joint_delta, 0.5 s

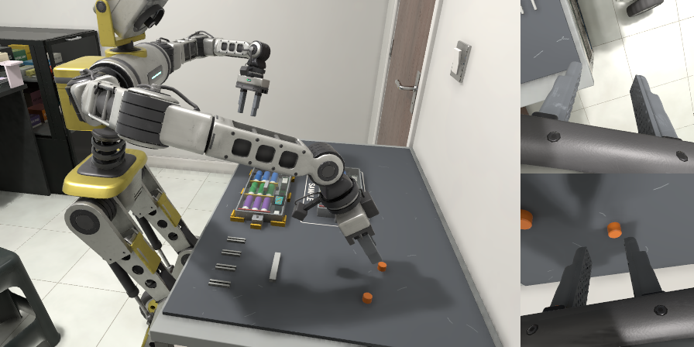R joints 103 51 -123 67 -77 41 9, 632 -400 64, 52 5 -85, -7 100 1, 34. L joints 85 82 -83 118 -72 92 -88, 320 310 96, -18 -25 -95, -82 57 0, 49. Torso joints 383. Base. Camera 460 -992 516, -6 89 -45, 100 8 1

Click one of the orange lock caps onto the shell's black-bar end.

R494491496495491492513500
